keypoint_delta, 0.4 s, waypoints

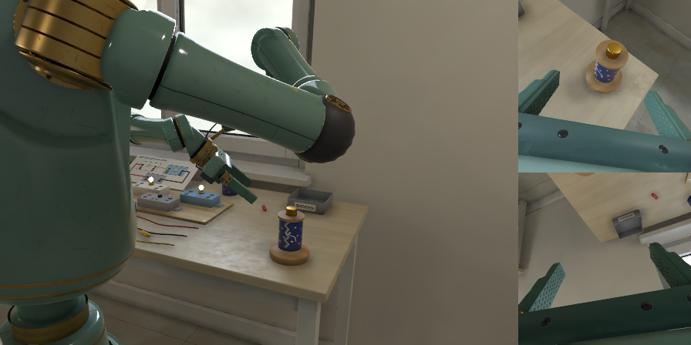R 91 147 933, 29 79 54, -85 -4 52, 110. L -17 303 931, 76 64 8, 11 0 -99, 110. Base. Camera 477, 1 27 96, 100 -3 0

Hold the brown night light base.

R500598501 L500599500500500500500500500 B500500500
